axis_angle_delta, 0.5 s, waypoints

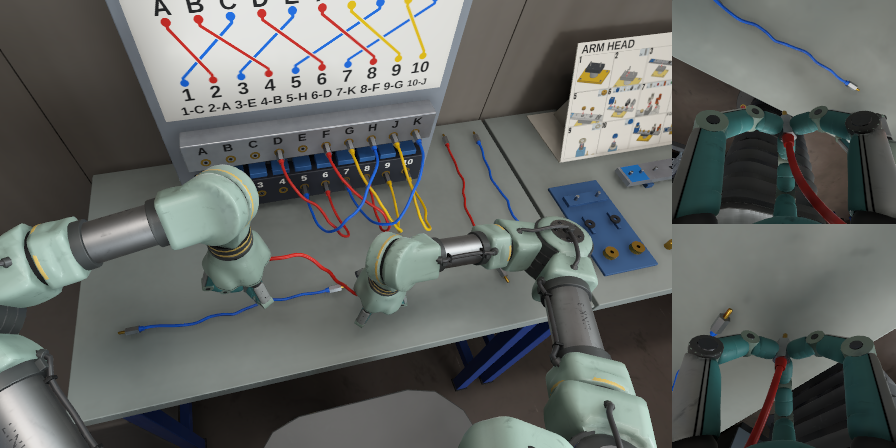R 416 -100 897, 14 2 -99, -96 -25 -14, 9, tips 0 -14 130, 11 6 131, -10 5 131. L 420 126 1064, 3 -1 -100, 87 -50 3, 10, tips 0 15 131, 11 -3 130, -11 -3 131. Base. Camera 94 76 1698, 55 -16 -82, -23 -97 3

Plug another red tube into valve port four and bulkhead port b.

right position: 5.1 1.7 11.0; rotation: -0.09 -0.78 0.62 22.3; gripper: 0.0; thumb: 0.0 0.7 -0.4; index: -1.0 -0.6 -0.8; middle: 1.0 -0.5 -0.7
left position: 7.4 -0.1 -6.1; rotation: -0.23 -0.92 0.31 30.4; gripper: 0.0; thumb: 0.0 -1.2 -0.8; index: -0.8 0.7 -0.7; middle: 1.1 1.0 -1.0
base: 0.0 0.0 0.0
